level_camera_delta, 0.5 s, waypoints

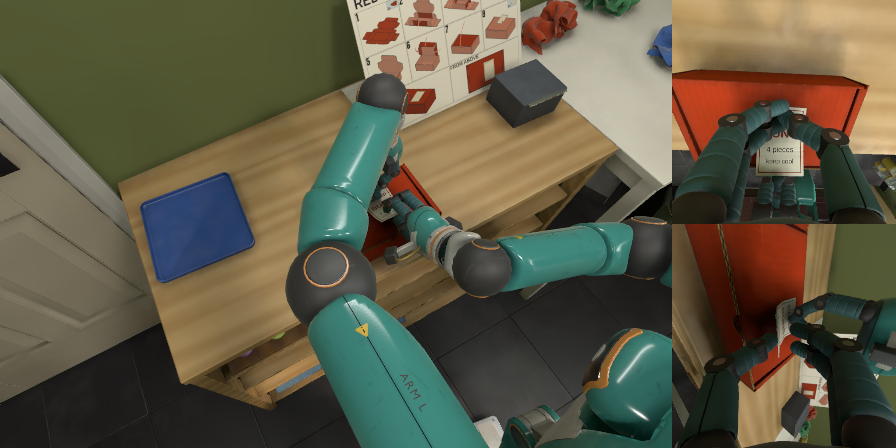R 78 624 360, -36 61 71, -32 -79 52, 13, tips 0 -15 145, 12 14 146, -12 14 146. L 45 651 432, 0 100 1, 89 0 46, 0, tips 0 2 144, 12 -3 145, -12 -2 145. Base. Camera 1531, -4 88 48, 100 5 0

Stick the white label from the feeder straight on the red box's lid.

R500501501500500500499t500500500i500500500m500500500 L499508498499500500500t500492496i500507497m500507497 B500500500
